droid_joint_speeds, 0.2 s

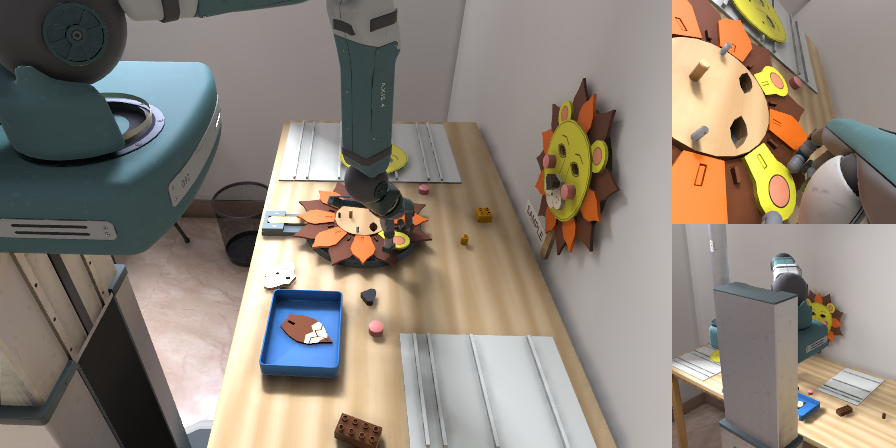R joints -43 81 96 -35 -18, 426 353 26, 15 -11 -98, 54 84 -1, 29, tips 16 17 107, 16 77 108, 6 45 64. Torso joints 850. Base. Camera 318 -428 695, -3 78 -62, 100 4 0

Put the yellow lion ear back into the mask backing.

[0.00, -0.06, 0.06, 0.00, 0.00, 0.63, -0.006, -0.023, 0.022, -0.005, 0.025, 0.023, 0.000, 0.000, 0.000, 0.000, 0.000, 0.000, 0.00]
